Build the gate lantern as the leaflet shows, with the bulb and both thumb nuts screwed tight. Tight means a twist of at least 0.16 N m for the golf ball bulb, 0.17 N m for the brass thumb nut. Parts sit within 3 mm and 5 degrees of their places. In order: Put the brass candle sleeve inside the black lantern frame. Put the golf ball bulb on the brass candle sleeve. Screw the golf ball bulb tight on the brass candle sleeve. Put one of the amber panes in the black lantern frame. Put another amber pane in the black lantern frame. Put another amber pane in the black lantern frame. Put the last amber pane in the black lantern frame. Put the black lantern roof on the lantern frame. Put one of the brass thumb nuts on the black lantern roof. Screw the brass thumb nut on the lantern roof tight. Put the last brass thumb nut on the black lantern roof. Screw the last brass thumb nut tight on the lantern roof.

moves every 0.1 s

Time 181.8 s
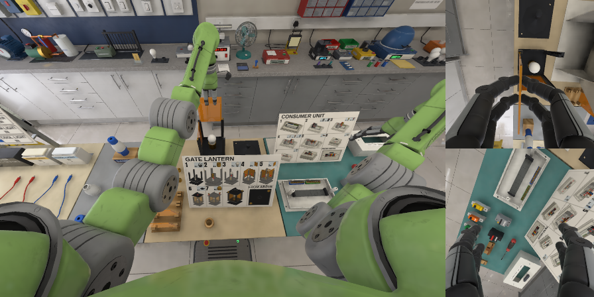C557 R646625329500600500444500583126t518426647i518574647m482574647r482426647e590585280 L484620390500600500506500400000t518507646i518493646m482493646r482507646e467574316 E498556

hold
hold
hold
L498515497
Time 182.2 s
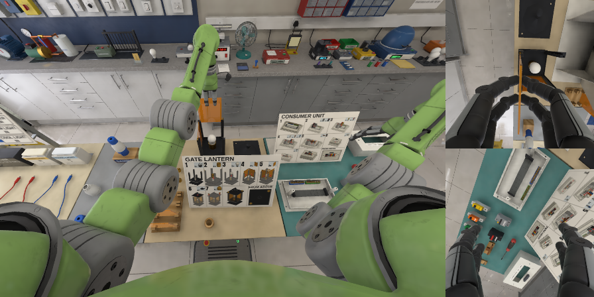C557 R646625329500600500444500583126t518426647i518574647m482574647r482426647e590585280 L484620390500600500506500400000t518507646i518493646m482493646r482507646e467574315 E498556

L498531498
Re501499502 L499543498e500531501
L499544499
L499546498500499500500
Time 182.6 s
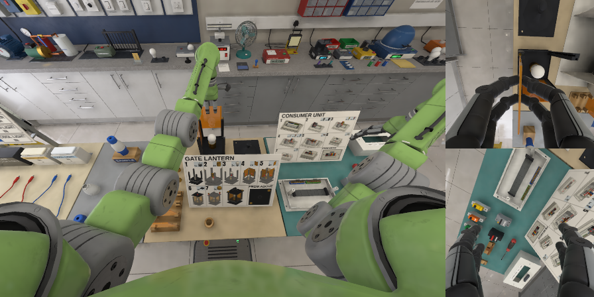C557 R646624329500600500444500583126t518426647i518574647m482574647r482426647e590584280 L484632390500600500507500400000t518507646i518493646m482493646r482507646e467585315 E498556

L499543498
L499538498500500500500
L499532498t500486492i500521489m500521489
L499522498
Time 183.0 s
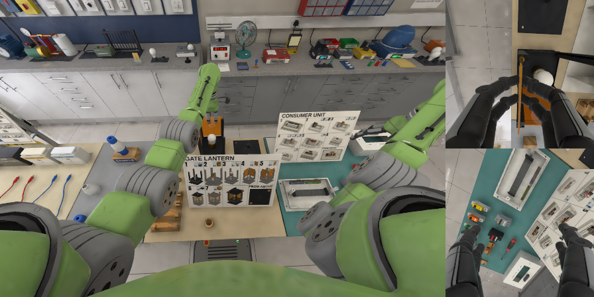C557 R646623329500600500444500583126t518426647i518574647m482574647r482426647e590583279 L484650390500600499507499400000t518507646i518493646m482493646r482507646e467591315 E498556

L499515497
L499506498
hold
hold
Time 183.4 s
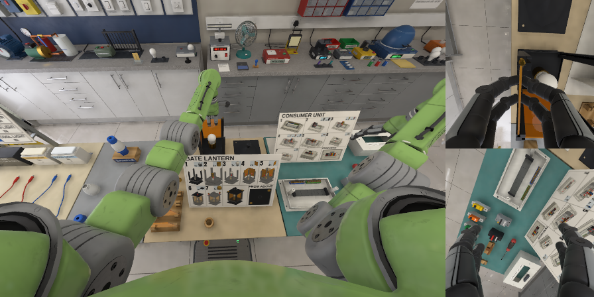C557 R646623329500600500444500583126t518426647i518574647m482574647r482426647e590583280 L484655391500600500507500400000t518507645i518493646m482493646r482506646e467593315 E498556

hold
L498501498t500489495i500516492m500516492r500483492
Lt500496499i500506498m500506498r500494498
Lt500501500i500499500m500499500r500501500
Lt500501500i500499500m500499500
Lt500502500i500498500m500498500r500501500
